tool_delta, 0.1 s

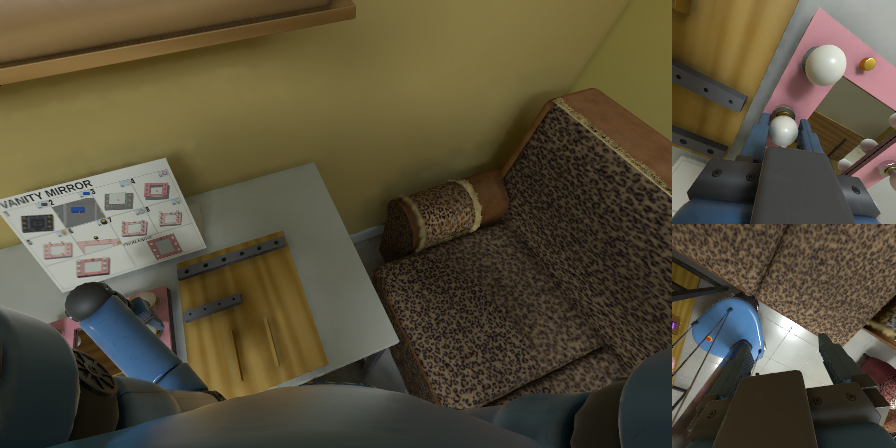R 511 767 -92, 0 100 0, 90 0 -44, 94. L -474 807 199, 0 100 0, -77 0 -64, 41. Base. Camera 884, 0 84 54, 100 0 0

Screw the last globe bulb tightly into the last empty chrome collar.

R500500500 L500499500500500501494 B500500500
